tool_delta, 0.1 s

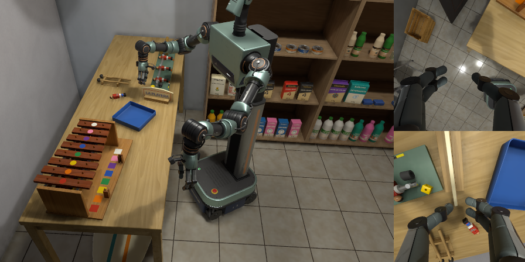R -285 1125 1693, -2 100 -5, -27 -6 -96, 22, tips 0 -20 145, 12 19 146, -12 19 147. L 2 953 752, -12 98 -17, -40 11 91, 45, tips 0 32 145, 12 -31 146, -12 -31 146. Base. Camera 1260, 4 67 74, 100 -5 0

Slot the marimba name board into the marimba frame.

R515491513501501496501t500500500i500500500m500500500 L501500500500500500500t500500500i500500500m500500500 B500500500
